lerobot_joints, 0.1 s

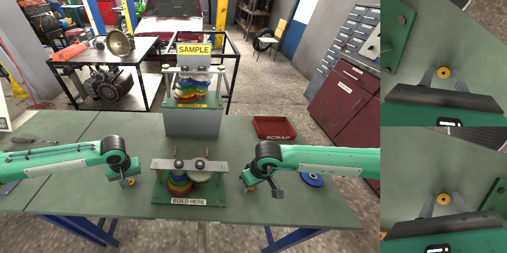R joints 76 60 -101 129 -111 77 -128, 412 -250 14, 1 0 -100, -35 94 0, 46. L joints 72 55 -94 123 71 -80 86, 450 229 13, 0 0 -100, -27 96 0, 46. Torso joints 660. Base. Camera 138 -3 606, 73 -2 -68, -3 -100 0
{"right_j1.pos": 76.0, "right_j2.pos": 59.8, "right_j3.pos": -101.0, "right_j4.pos": 129.2, "right_j5.pos": -111.2, "right_j6.pos": 76.8, "right_j7.pos": -128.0, "right_grip.pos": 42, "left_j1.pos": 71.9, "left_j2.pos": 54.6, "left_j3.pos": -93.8, "left_j4.pos": 122.8, "left_j5.pos": 70.8, "left_j6.pos": -80.2, "left_j7.pos": 85.9, "left_grip.pos": 42, "t1.pos": 660.1, "forward.pos": 0.0, "left.pos": 0.0, "turn_left.pos": 0.0}

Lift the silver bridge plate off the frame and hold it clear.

{"right_j1.pos": 76.4, "right_j2.pos": 60.0, "right_j3.pos": -100.6, "right_j4.pos": 129.5, "right_j5.pos": -110.6, "right_j6.pos": 77.3, "right_j7.pos": -127.0, "right_grip.pos": 42, "left_j1.pos": 72.8, "left_j2.pos": 54.8, "left_j3.pos": -93.6, "left_j4.pos": 123.2, "left_j5.pos": 71.8, "left_j6.pos": -80.8, "left_j7.pos": 82.2, "left_grip.pos": 42, "t1.pos": 660.3, "forward.pos": -0.1, "left.pos": 0.0, "turn_left.pos": 0.0}
